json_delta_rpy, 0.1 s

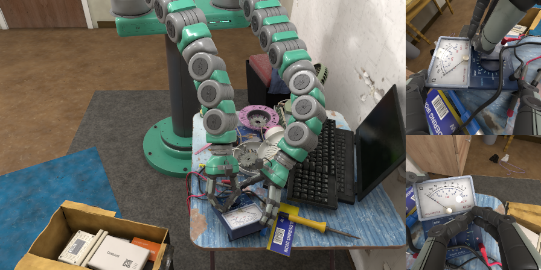R 921 -10 72, 59 -7 -80, 2 -99 11, 0, tips 0 -7 144, 12 5 145, -12 8 146. L 915 74 51, 32 -63 -71, -95 -17 -27, 126, tips 0 86 139, 12 -82 142, -12 -84 141. Camera 1451 -160 808, -75 13 -65, 18 98 -1

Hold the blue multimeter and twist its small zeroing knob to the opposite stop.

{"right": {"position": {"x": -0.1, "y": 0.6, "z": -0.7}, "rotation": {"roll": -3.6, "pitch": 0.0, "yaw": 8.5}}, "left": {"position": {"x": 0.0, "y": 0.1, "z": 0.0}}}
